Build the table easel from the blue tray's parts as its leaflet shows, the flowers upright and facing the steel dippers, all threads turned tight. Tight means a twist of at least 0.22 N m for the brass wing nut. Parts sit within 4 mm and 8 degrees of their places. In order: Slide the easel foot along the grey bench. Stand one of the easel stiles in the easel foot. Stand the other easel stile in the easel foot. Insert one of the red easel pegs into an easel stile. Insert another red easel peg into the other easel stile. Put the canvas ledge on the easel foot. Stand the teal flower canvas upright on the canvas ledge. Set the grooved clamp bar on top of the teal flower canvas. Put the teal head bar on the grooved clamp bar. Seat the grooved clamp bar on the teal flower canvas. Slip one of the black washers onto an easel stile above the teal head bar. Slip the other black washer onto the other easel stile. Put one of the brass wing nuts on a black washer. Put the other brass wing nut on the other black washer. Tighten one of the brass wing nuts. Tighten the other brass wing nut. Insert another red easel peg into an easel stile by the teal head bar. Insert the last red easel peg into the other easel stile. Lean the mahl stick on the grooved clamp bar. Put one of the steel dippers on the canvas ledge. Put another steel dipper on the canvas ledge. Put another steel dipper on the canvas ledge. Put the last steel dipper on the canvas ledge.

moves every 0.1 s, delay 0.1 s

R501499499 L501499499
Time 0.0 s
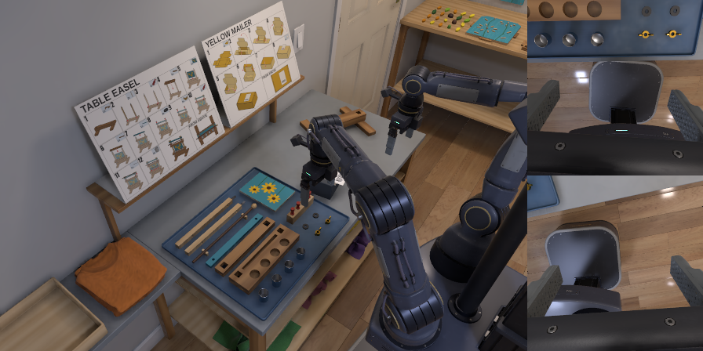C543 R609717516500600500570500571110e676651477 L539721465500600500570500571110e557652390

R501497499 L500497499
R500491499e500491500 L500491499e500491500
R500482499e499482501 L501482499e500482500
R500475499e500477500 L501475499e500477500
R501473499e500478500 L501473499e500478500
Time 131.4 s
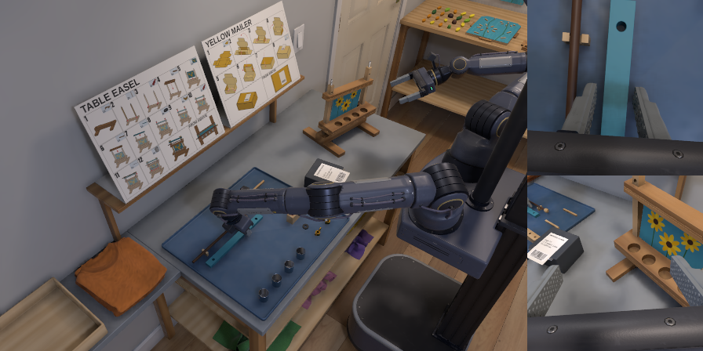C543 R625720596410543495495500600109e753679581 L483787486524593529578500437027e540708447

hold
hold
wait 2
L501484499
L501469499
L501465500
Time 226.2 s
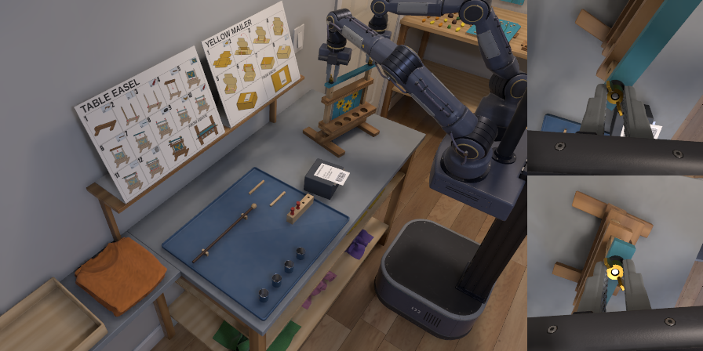C543 R609712641499600500588500452015e679642606 L565712607500600501589501454015e604658538

R502499500500484500500 L502499499500484500500
R501500500500464500500 L502499500500464500500
R501500501500450500500 L501500500500450500500
R501499500500444500500 L501499500500444500500
R501499500500444500500e502501510 L501499499500444500500e503498503
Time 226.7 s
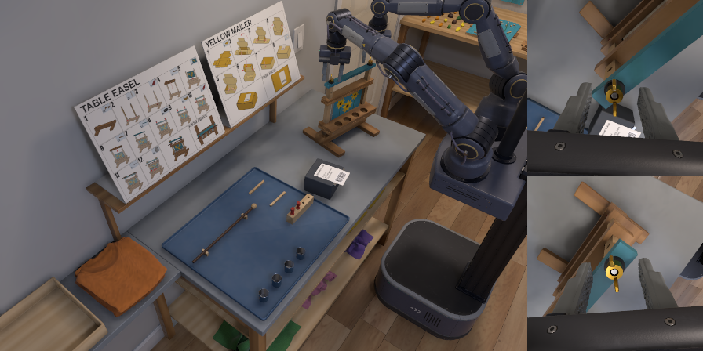C543 R609712641500600499600500503046e681642610 L565712607499600500600500504046e606656539

R501499499500442500500 L501499499500442500500
R501499499500443500500 L502500499501443500500
R501499500500443500500 L502499500501443500500
R501499500500443500500 L502499499500443499500
R501500499500443500500 L502499499500443499500
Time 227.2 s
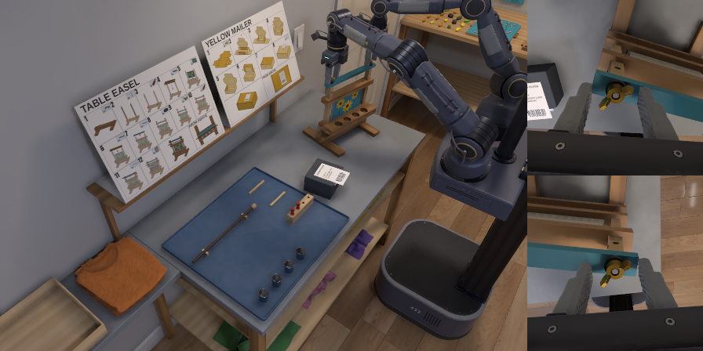C543 R609712641500600499548501588046e683642616 L566712607499600501547500588046e609654541

R501500499500443500500 L501499499500443500500
R502499499501442500500 L501499500500442500500
R502499500501443500463 L501499500501443500463e503499504
R501499499500446500500 L502499500501446500500
R501499499500450500500 L502499499500450500500
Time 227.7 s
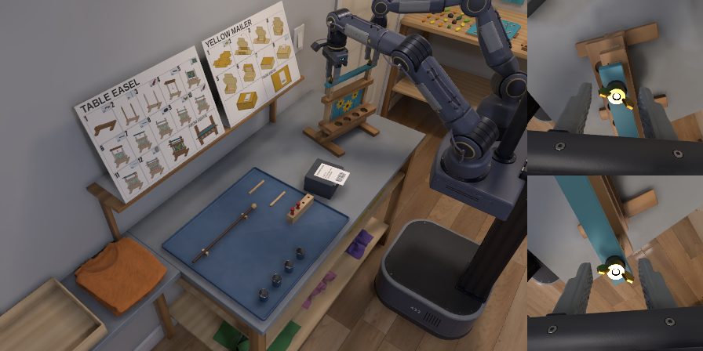C543 R609712641500600500450500587046e685644622 L566712607500600501449499586046e612652542

R501499500500462500500 L502499500500462500500
R501500500500478500500 L502499500500478500500
R501500499500498500500 L501499499500498500500
R501500499500517500500 L501500499500517500500
R501500499500536500500 L501500499500536500500
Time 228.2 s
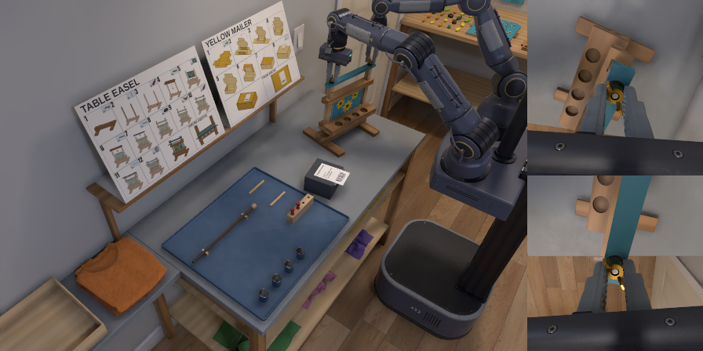C543 R609712641500600500420500560015e685644624 L566712607500600501419499559015e613651543

R501500499500550500493 L501500499500550500493
R501500500500557500500 L500500499500557500500
R501500500500556500500 L500500499500556501500
R501500500500557501500e495498486 L501500499500557501500e491507495
R502500499500558501500 L501500500500558501500
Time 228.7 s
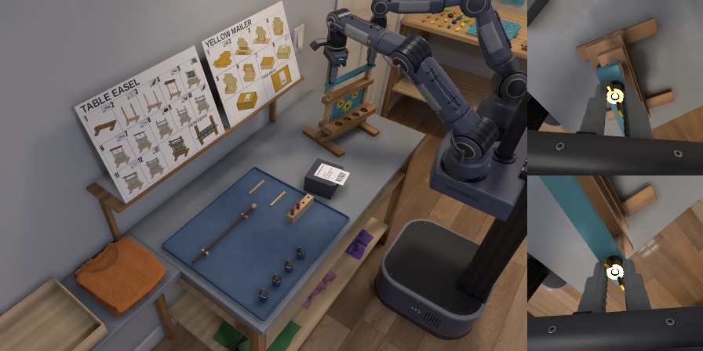C543 R609712641500600500499500600015e684643618 L566712607499600501497499600015e610653541

R502500499500558500500 L501500500500557500500
R501500500500558500500 L501500500500557500500
R501500500500557500500 L501500500500558500500
R501500500500557500500 L501500500500558501500
R502500500500557500500 L501500500500558501500
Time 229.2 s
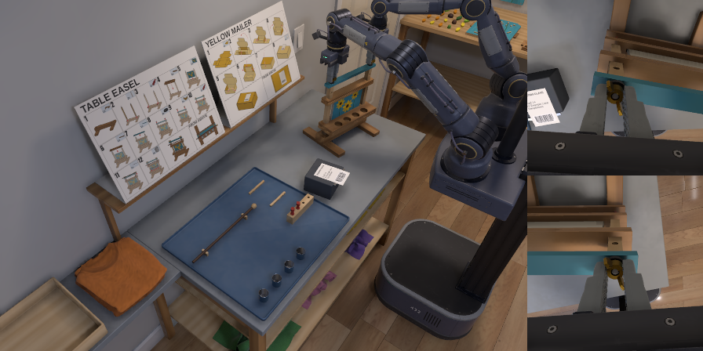C543 R609712641500600500585500553015e681642612 L565712607500600501585500553015e607655539

R502500500500558500500 L501500500500558501500
R502500499500555500500 L501500500499555501500e492509499
R502500499500550500531 L501500500499549501531
R502499500500537500500 L501500500500536500500
R502499500500523500500 L502499500500523500500
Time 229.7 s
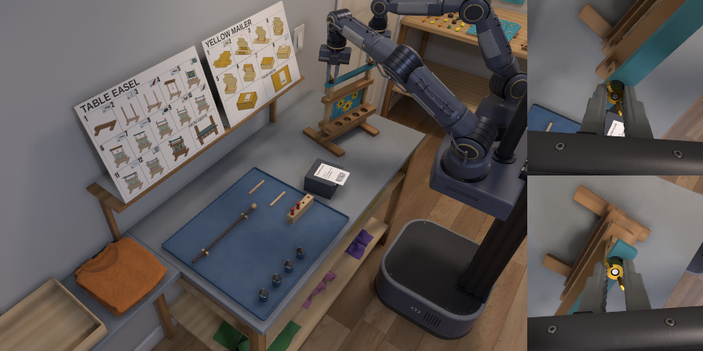C543 R609712641500600500592500460015e679642606 L565712607499600501592501462015e604658538

R501499500500501500500 L502499500500502500500
R501500499500483500500 L502499500500484500500
R501499500500464500500 L501499499500464500500
R501499500500450500500 L501499499500450500500
R501499500500444500500 L501499499500444500500
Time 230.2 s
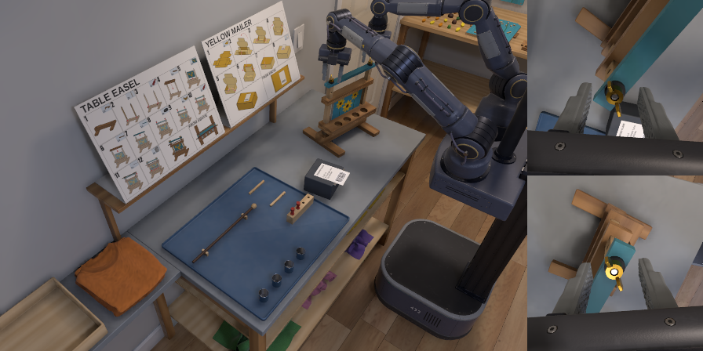C543 R609712641500600500598500483046e680642609 L565712607499600500599501484046e605657539

R501500500500443500500e502501511 L501499500501442500500
R501499500500442500500 L501499499501442500500
R501499499500442500500 L502499499500443499500e503498503
R502499500500444500500 L502499500500444499500
R501500499500443500500 L502499500500442500500
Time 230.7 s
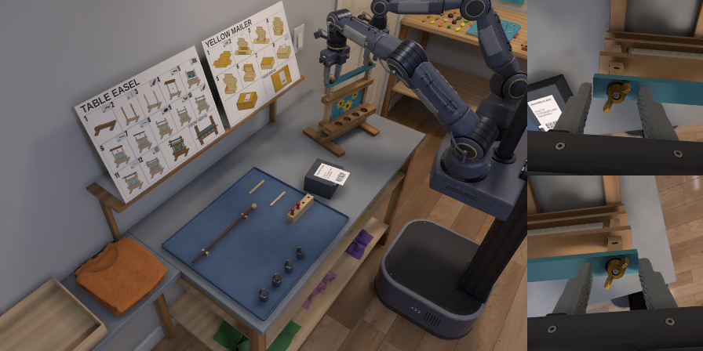C543 R609712641500600499565500576046e683642615 L566712607500600501564500577046e608654540

R501500499500444500500 L502499499500443500500
R501499499500443500500 L502499499501443500500
R501499500500442500500 L501499499501443500500
R502499500500444500463 L501499500500444500463
R502499500500446500500 L502500500500445499500e503501506
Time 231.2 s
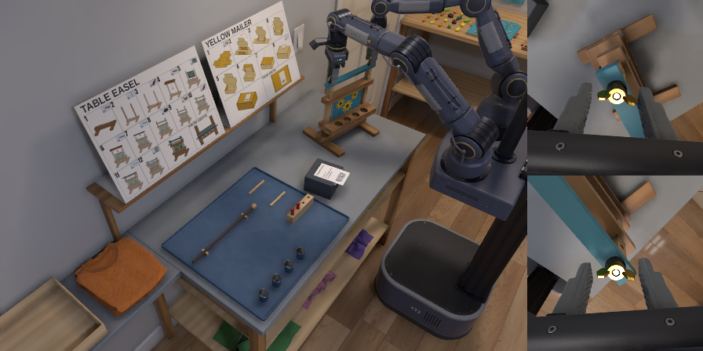C543 R609712641500600500468501595046e685643622 L566712607499600501467499594046e612651542

R501499499500451500500 L502500500500451499500
R501499499500462500500 L501499499500463500500
R501500499501476500500 L501498500500477500500
R501500499501489500500 L502499499500488500500
R501500499500497500500 L501499499
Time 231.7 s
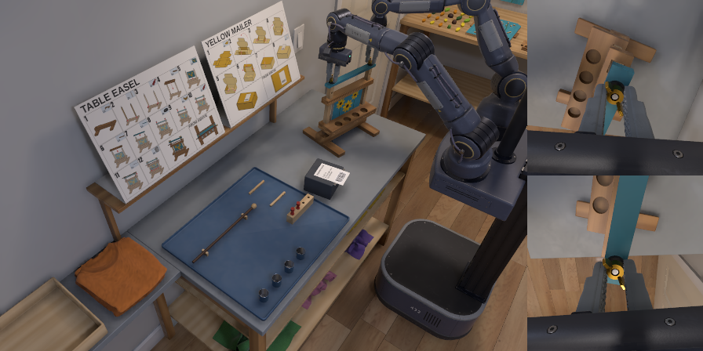C543 R609712641500600501416500554015e686644625 L566712607500600500415500553015e613651544

hold
R501500499500500500494 L501499500500501500493
R501500499500502500500 L501499499500502500500
R501500499500510500500 L501499499500510500500
R501500500500520501500 L501499499500520501500
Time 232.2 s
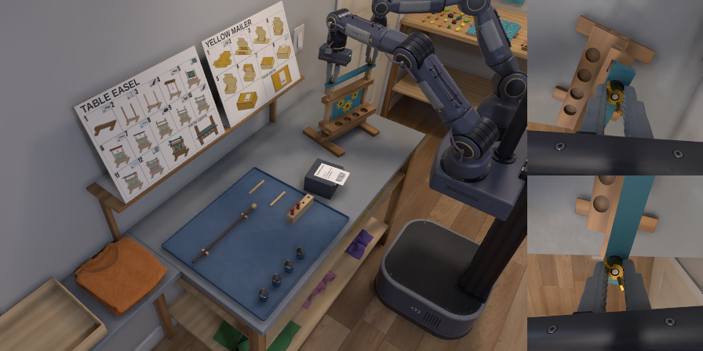C543 R609712641501600501416500555015e685644624 L566712607500600500416500554015e613651544

R502500500500536501500 L501499499500536501500
R502500500499549500500 L501499499500549500500
R501500500499556500500e493499487 L501499499500556500500
R501500499500556500500 L501499500500557500500
R501500499500558500500 L501499500500558500500
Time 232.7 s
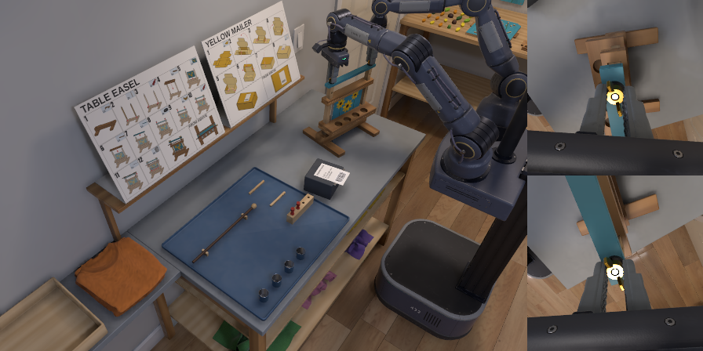C543 R609712641500600499478500597015e684643619 L566712607500600500476499597015e611652542

R502500500500558500500 L501499500500558500500e491508496
R502500500500558500500 L501499500500558501500
R502500500500558500500 L501499499500558501500
R501500500500557500500 L501499500500557500500
R501500500500557500500 L501499500500557500500
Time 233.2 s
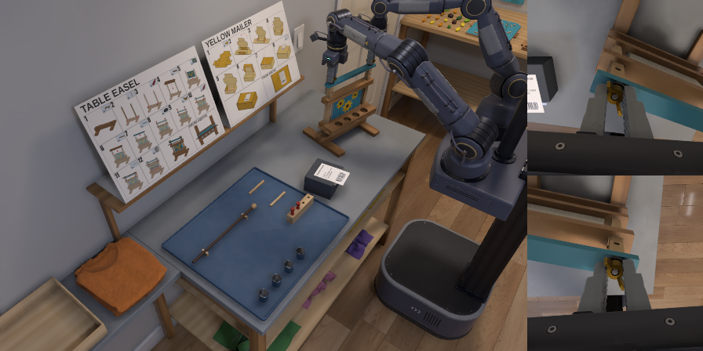C543 R609712641500600499573501568015e682642613 L565712607499600501572500569015e607655540

R502500500500557500500 L501499500500557500500
R502500500500557500500 L502499500500557501500
R502500499500555500500 L502499500500555501500e492508498
R502500499500550500500 L502499500500550500500
R502500499500537500500 L501499500500537500500
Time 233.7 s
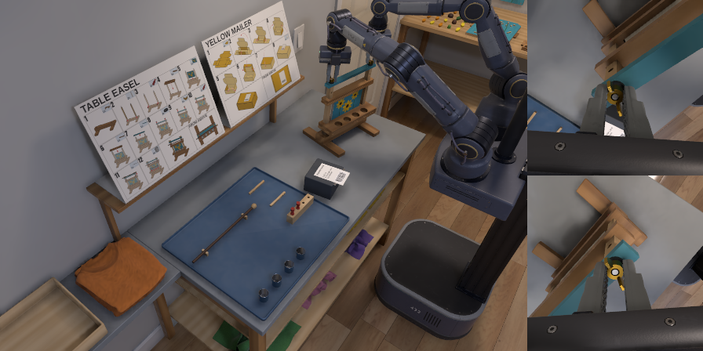C543 R609712641499600500597500475015e680642607 L565712607499600501597501476015e604658538

R502499500500526500500 L502499500500526500500
R502499500500520500500 L502499500500520500500
R502499500500519500500 L501499500500519500500
R502499499500519500500 L501499500500520500500
R502499499500519500500 L501499500500519501500
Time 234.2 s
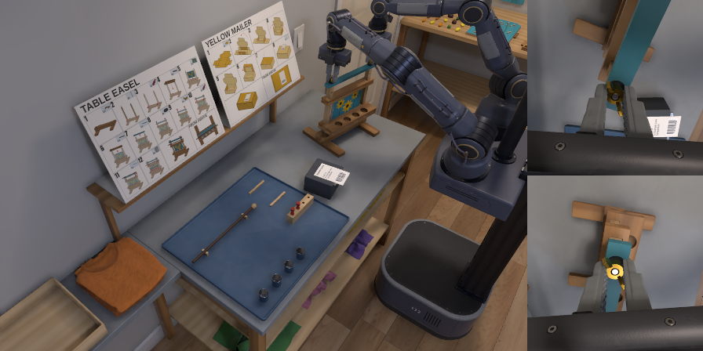C543 R609712641499600500576501435015e679642604 L565712607500600501577501436015e603659538

R502499499500519500500 L502499500500519501500
R502500500500520500500 L502499500500519500500
R502500500500519500500 L501499500500519500500
R502499499500518500500 L501499500500518500500
R502499499500512500500 L501499500500512500500
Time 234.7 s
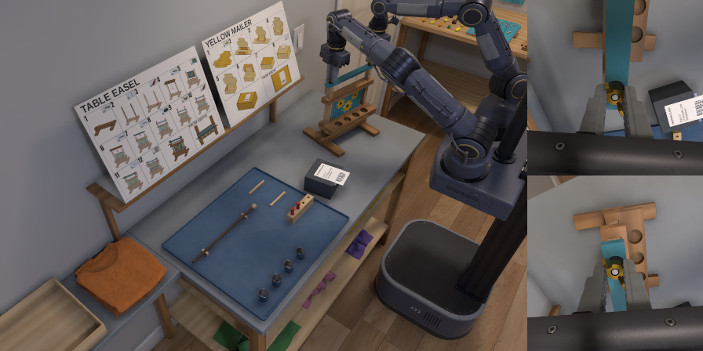C543 R609712641499600500552501414016e678643602 L565712607500600501553501415016e602660537

L502499500500506500500
hold
hold
R501499500500502500516 L502499500500501500516
hold
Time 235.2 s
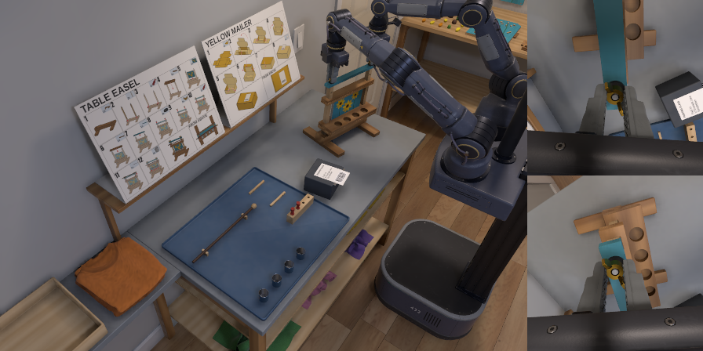C543 R609712641499600500546501411016e678643602 L565712607499600501547501412016e602660537

hold
hold
hold
R502500500
R502492500 L501492499
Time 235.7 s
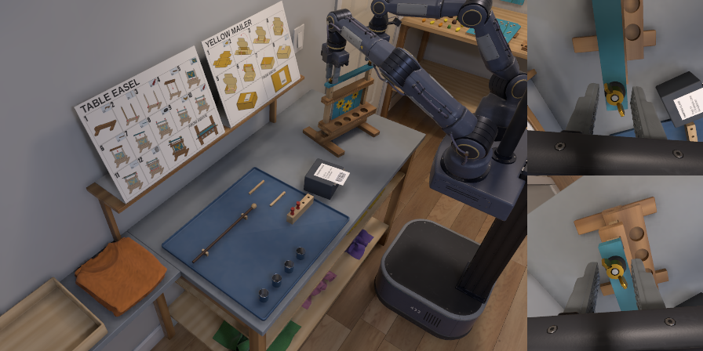C543 R609712641499600500544501410032e678643602 L566712607500600501546501411032e602660538

R502478500 L501478499
R503472500500499500500 L502471499500499500491
R505477500500497500500 L503475498498495500500
R513486501500493500500e507494500 L505485495496490500500
R525495503500488500500e517488498 L508493491494486500500
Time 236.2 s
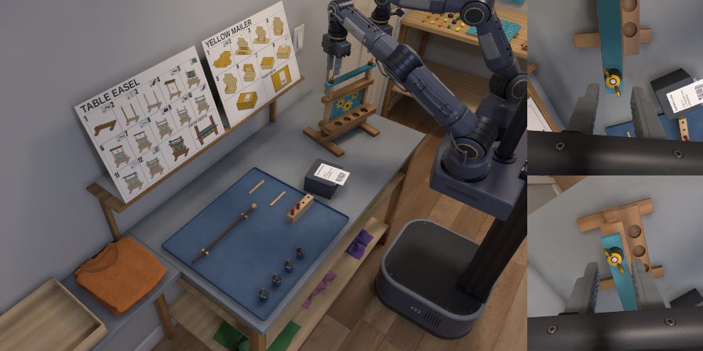C543 R611702641499600500549501413032e681641602 L566702606500600498552498415032e605658541

R538501505500485499500e528482500 L511498486493483500500
R544504505500484499500e533481503 L514501483492482500500
R545505505499484500500 L515503482492481500500
R545506506499484500500 L515505481492481500500e500497492
R546506506500483500500 L515508480492482499500
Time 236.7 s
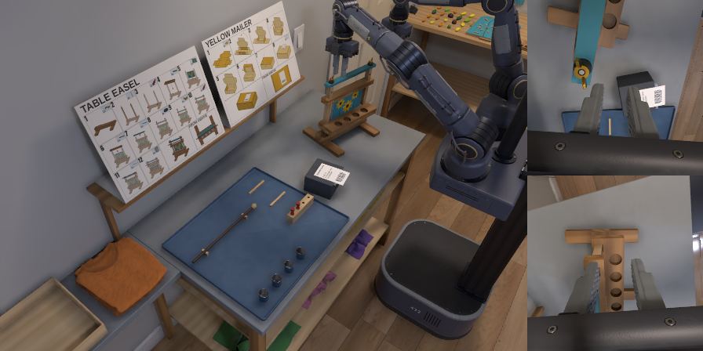C543 R633704644499600499571500430032e699631603 L572703598502599485577488437023e607655538

R546506506500483499500 L514510480493482499500
R544506505500484499500 L512510482494484500500
R544507505500484500500 L510509486495488500500
R543506505500483500500 L508508487495489500500
R544506505500483500500 L509511486494488499500
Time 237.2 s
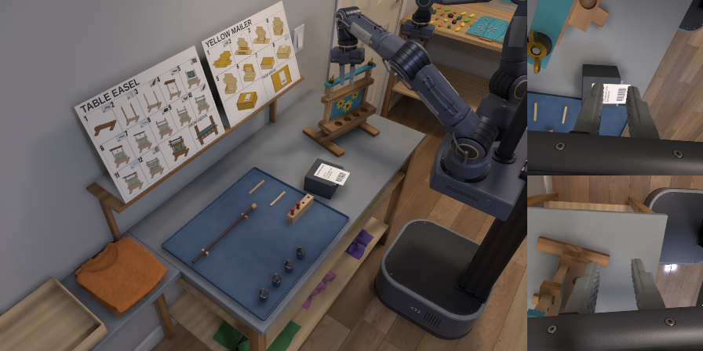C543 R656708647500600499589500455032e721626608 L578708589508597476591483461023e607652533

R539505504500485500500 L511513485494486499500
R535504503500487500500 L512515483493483499500
R534504503500488500500 L512515481493482499500
R535504502500488500500 L512515482493483498500
R534504502500488499500 L511513485494485498500
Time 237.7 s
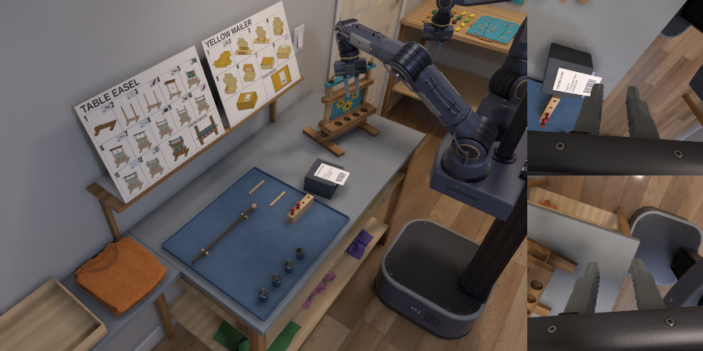C543 R675711648499600499598501478032e742628614 L583716581518593468597478492023e607652530

R529503502500489499500 L510509489495488499500
R521503501501492499500 L506505492496492500500
R510501500 L503502496
R503499499500499500500
R501499499
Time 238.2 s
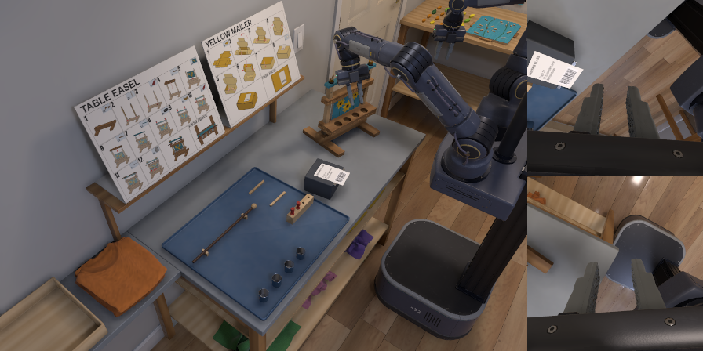C543 R683712649500600500599500490032e751631617 L586719578523591465597477505023e607652529

hold
hold
hold
B500506500
B500515500
B500527500
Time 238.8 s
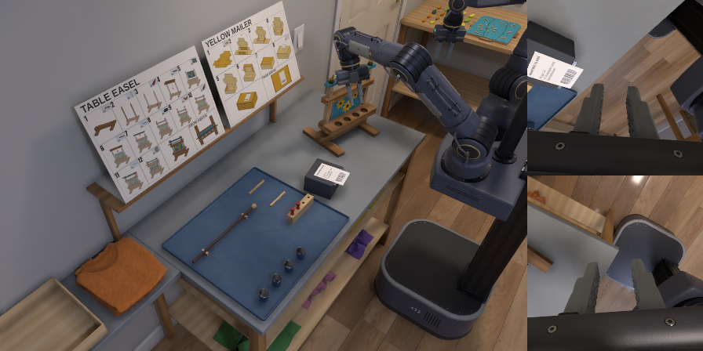C543 R683712649499600499599501490032e750631615 L585719577523591465597477504023e605652527

B501538500
B501547500
B501556499
B500562499
B500567500
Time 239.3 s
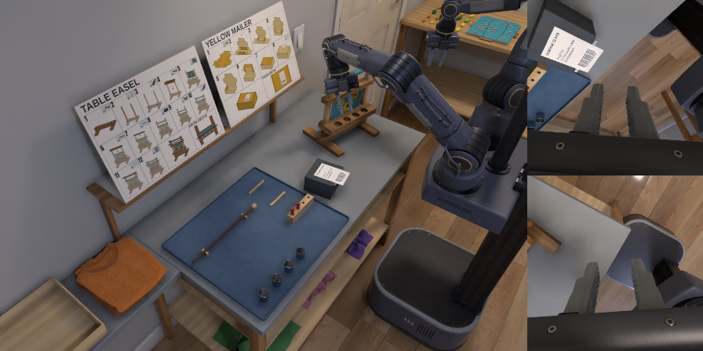C543 R668712630499600499599500490032e734631595 L570719559523591465597477504023e589652507

B501569500
B501569500
B501566500
B500563500
B501558499
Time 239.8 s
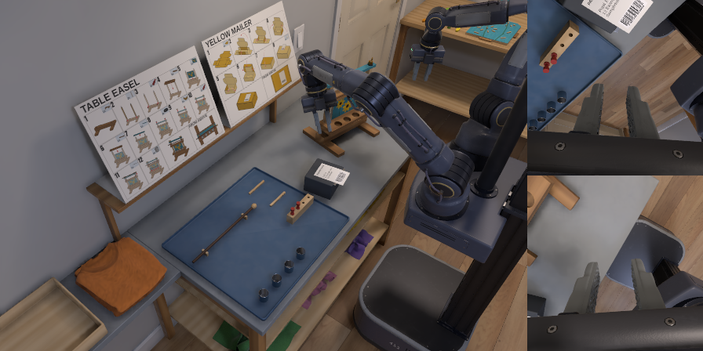C543 R646712602500600499599500490032e712631568 L548719531523591465597477504023e567652480

B501550499
B501540500
B500530500
B500520500
hold
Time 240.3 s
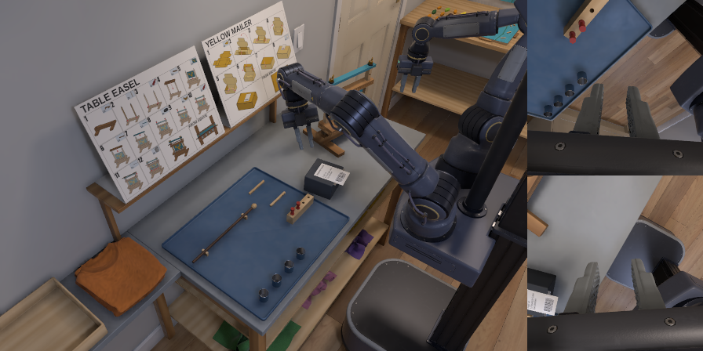C543 R632712585500600499599500490032e699631552 L534719514523591465597477504023e554652465

hold
hold
hold
hold
R506506505500497500500 L500505497499496500500
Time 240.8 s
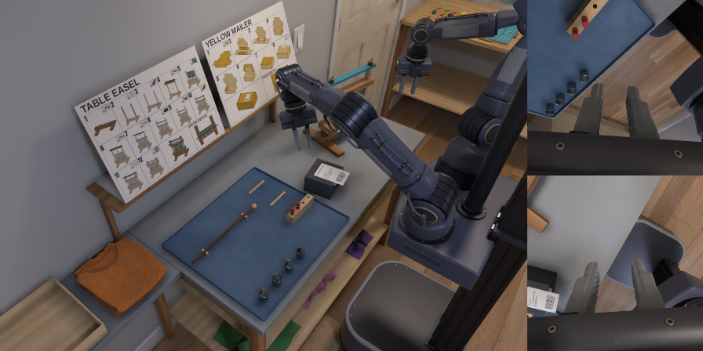C543 R631712585500600499599500490032e699631552 L533719513523591465597477504023e554652465

R512513513499494499500 L501510497497493500500
R517517517497492498500 L501515496495490500500
R519518518496490498500 L500517495495488500500
R523519518494489499500 L500521494494485499500
R528519517494488500500 L500524493493483499500
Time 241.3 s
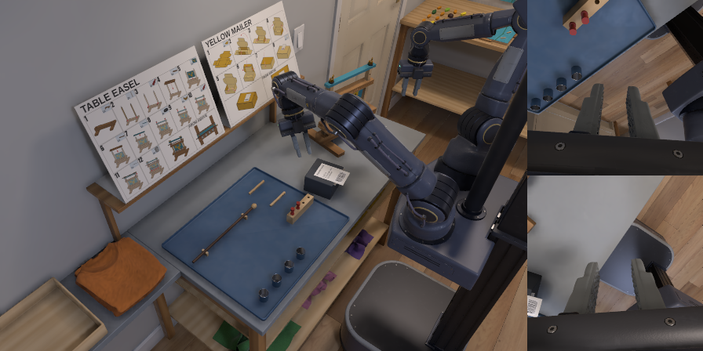C543 R638720592502600494600498503032e692629551 L533726512529588463595478521023e551655467

R532518516494486501500 L500526493493482500500
R534517515494486502500 L501525493493481500500
R535515513495486504500 L500525493492481499500
R537513511496486505500 L499527493492481499500
R539510508497486506500 L500526494493482500500
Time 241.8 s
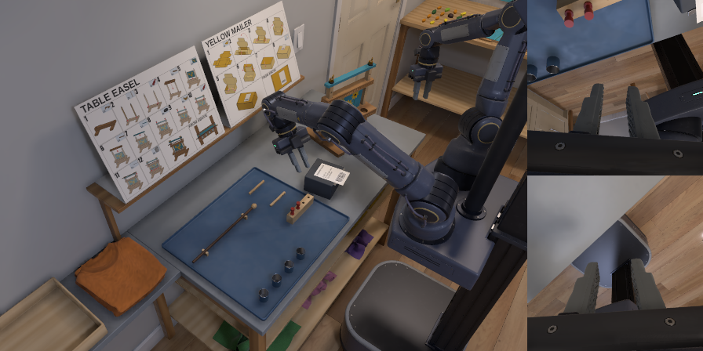C543 R655729600500599484596504527032e688629552 L533740508543582463582482554023e547663469

R541509506498486507500 L500526493493482500500
R541507504500487508500 L500525494493482500500
R542505503502487508500 L500526494492481499500
R543502500504487506500 L500525495493482499500
R544499497505486505500 L500525495493483500500
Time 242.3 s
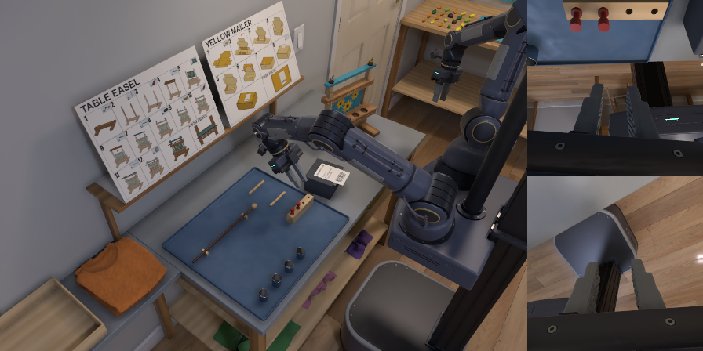C543 R676733603491598483586517549032e698630550 L532754506555577468559491580023e542671470

R544496494507486503500 L500521496494485500500
R542493491508487501500 L500516497495488500500
R538488487508488498500 L501513498496491500500
R534484484508489495500 L501511499497493500500
R526483483507491494500 L500506499
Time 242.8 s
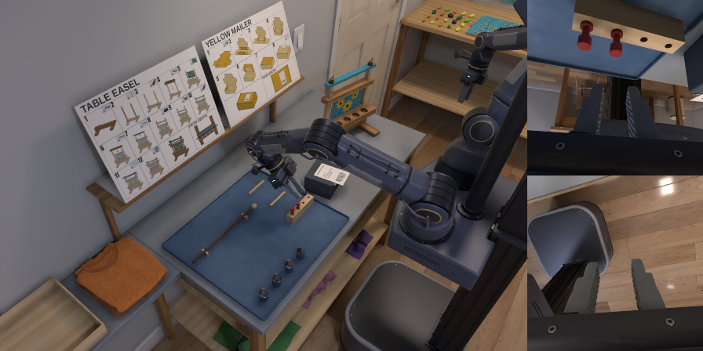C543 R698730598492599493571511569032e722638532 L532763504562574474539499592023e539677471

R520483483505492494500e520514465
R514484484503494495500
R510486486502495497500
R506492491
hold
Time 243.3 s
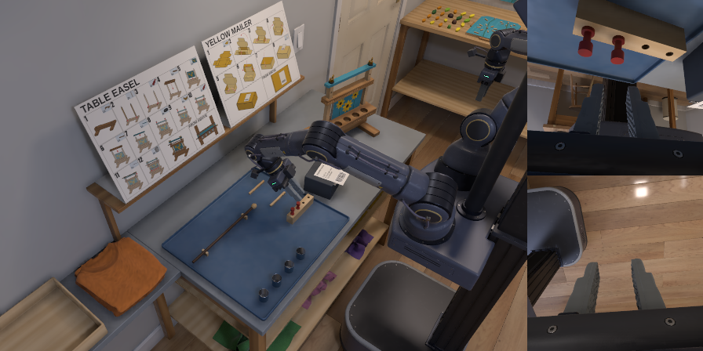C543 R706722591500600501563500578032e729644518 L532764504562574475537500593023e539677471

hold
hold
hold
hold
R500500498 L500500499
hold
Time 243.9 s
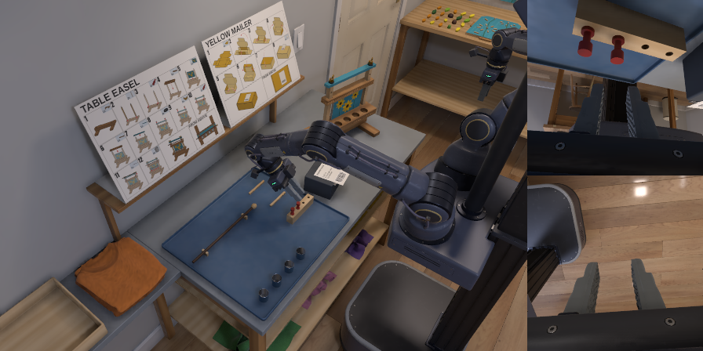C543 R706722590500600500563500578032e729643518 L532765504562574475537500593023e539677471

hold
hold
L501511499500499500500
L501523499e494516500
L501527499
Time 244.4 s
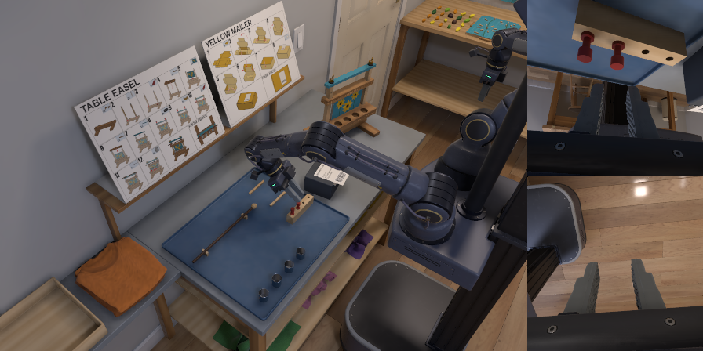C543 R706722590500600500563500578032e729644518 L532769504563574475537500593023e538680471

L500523499
L500513499
hold
L501500499
L501499499500500500477
hold
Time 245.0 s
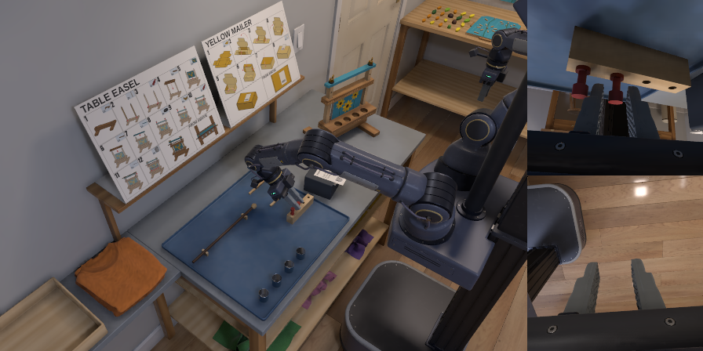C543 R706722590500600500563500578032e729644518 L532776504563574475537500593023e537685472

hold
hold
hold
hold
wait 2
L500489499
